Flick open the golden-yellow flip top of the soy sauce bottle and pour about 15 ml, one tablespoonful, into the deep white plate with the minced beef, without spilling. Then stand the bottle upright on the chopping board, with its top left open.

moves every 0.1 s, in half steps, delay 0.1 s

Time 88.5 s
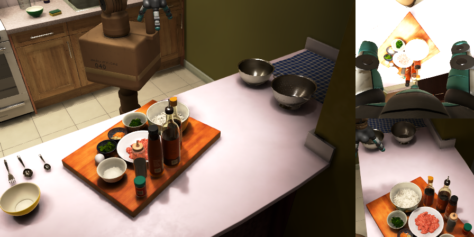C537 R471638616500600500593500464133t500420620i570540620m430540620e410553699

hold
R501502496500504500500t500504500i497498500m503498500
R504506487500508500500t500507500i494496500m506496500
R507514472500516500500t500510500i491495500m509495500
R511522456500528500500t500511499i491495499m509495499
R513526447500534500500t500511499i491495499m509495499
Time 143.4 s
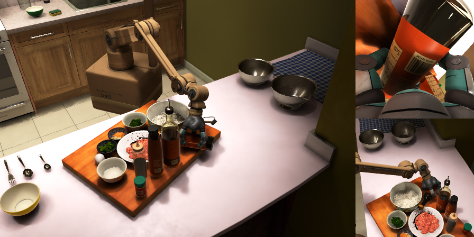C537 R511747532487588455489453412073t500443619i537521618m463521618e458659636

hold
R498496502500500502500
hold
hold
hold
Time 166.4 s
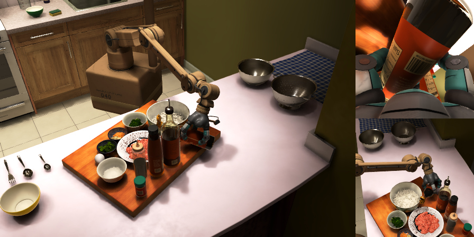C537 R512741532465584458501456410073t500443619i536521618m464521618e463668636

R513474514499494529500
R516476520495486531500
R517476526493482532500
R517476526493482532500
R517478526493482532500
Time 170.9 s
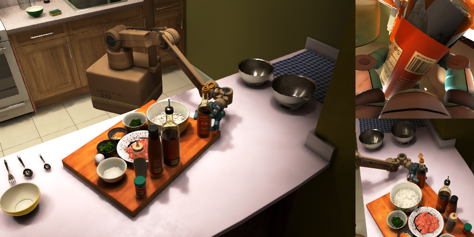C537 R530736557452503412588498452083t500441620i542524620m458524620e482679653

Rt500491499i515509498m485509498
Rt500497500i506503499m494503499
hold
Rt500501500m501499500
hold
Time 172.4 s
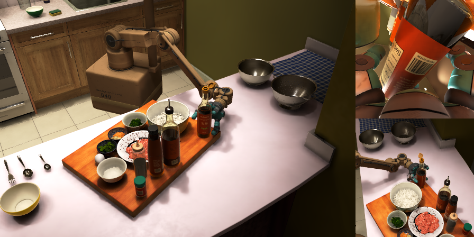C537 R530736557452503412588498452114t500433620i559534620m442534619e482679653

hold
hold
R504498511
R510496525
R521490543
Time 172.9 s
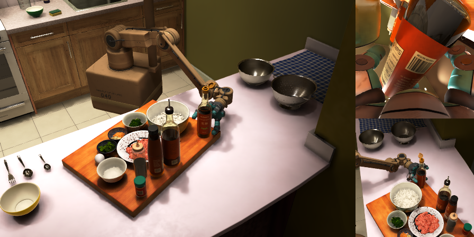C537 R530736558452503412588498452114t500433620i559534620m442534619e482679653

R530486556
R535484563
R533484561
R524488549
R516492534
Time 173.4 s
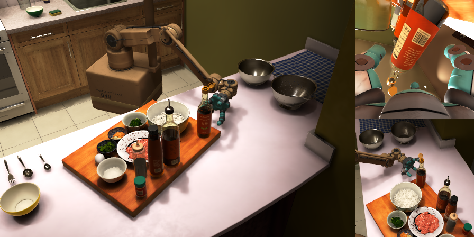C537 R538733573452503412588498452114t500433620i559534620m442534619e486675660

R507496515
R503498506
hold
R500498500
hold
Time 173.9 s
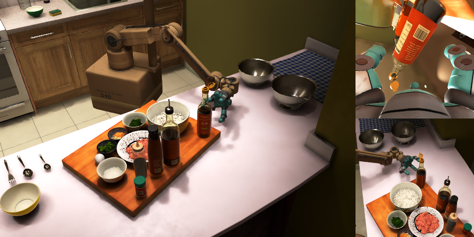C537 R540732576452503412588498452114t500433620i559534620m442534619e487675663

hold
hold
hold
hold
hold
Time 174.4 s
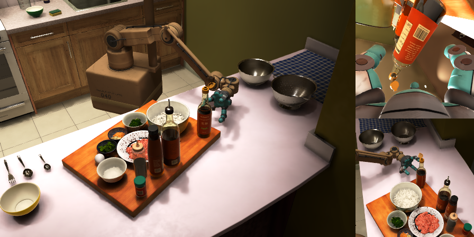C537 R540732575452503412588498452114t500433620i559534620m442534619e487675663

hold
hold
hold
hold
hold
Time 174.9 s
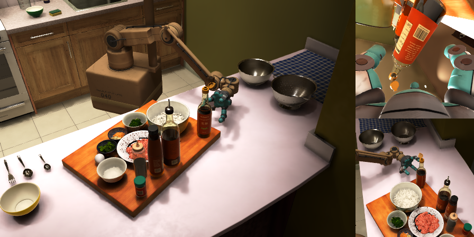C537 R540732575452503412588498452114t500433620i559534620m442534619e487675663

hold
hold
hold
hold
hold
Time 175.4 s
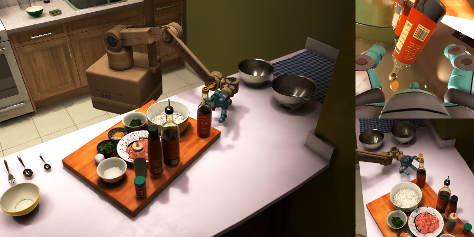C537 R540732575452503412588498452114t500433620i559534620m442534619e487675663

done
